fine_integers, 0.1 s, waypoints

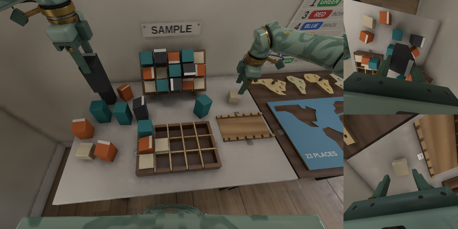R 620 -307 101, 1 0 -100, -99 16 -1, 61. L 545 254 269, 1 1 -100, 100 4 1, 48. Base. Camera 170 0 528, 57 0 -82, -1 -100 0
61999,-30744,10055,-20397,23861,-78,6104,54512,25427,26887,-21744,-22661,-157,4821,0,0,0

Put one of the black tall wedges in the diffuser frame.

61939,-30710,9992,-20389,23856,-88,6104,49460,17460,27887,-21967,-22470,-22,3820,-5,12,0
